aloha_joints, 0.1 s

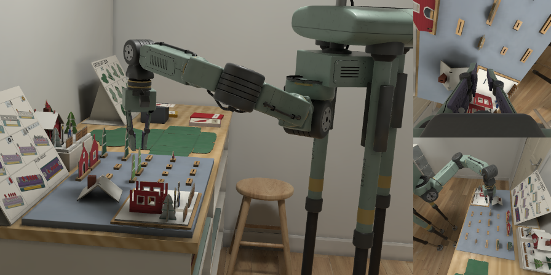R joints -41 106 79 107 -109 -96 22, 670 -118 146, 0 0 -100, -100 0 0, 20. Torso joints 617. Base. Camera 958 1400 516, -30 -93 -22, -96 29 5
[-0.724, 1.857, 1.371, 1.867, -1.903, -1.669, 0.380, 0.17, 0.617, 0.000, 0.000, 0.000]

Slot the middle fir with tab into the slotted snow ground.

[-0.659, 1.844, 1.371, 1.842, -1.889, -1.681, 0.497, 0.17, 0.618, 0.000, 0.000, 0.000]
